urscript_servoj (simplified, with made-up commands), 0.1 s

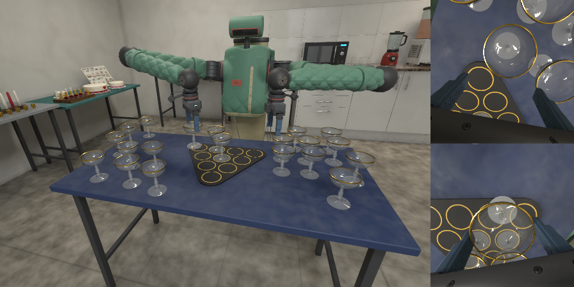R joints 109 42 -108 113 -80 80 -65, 709 -140 878, 0 0 -100, -74 -67 0, 90. L joints 92 55 -87 120 -87 93 -5, 665 224 876, 0 -1 -100, 94 33 0, 102. Torso joints 497. Base. Camera 1589 241 1220, -87 -27 -42, -28 96 -3
right: servoj([1.8998, 0.7404, -1.8867, 1.9685, -1.3882, 1.3942, -1.1370])
right: rq_move(46)
left: servoj([1.6018, 0.9534, -1.5171, 2.0929, -1.5229, 1.6215, -0.0889])
left: rq_move(18)
set_torso([0.497])
set_base([0.000, 0.000, 0.0000])

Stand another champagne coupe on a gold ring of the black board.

right: servoj([1.8926, 0.6734, -1.8786, 1.9328, -1.3767, 1.3851, -1.0571])
right: rq_move(54)
left: servoj([1.5984, 1.0208, -1.5237, 2.1149, -1.5329, 1.6221, 0.0183])
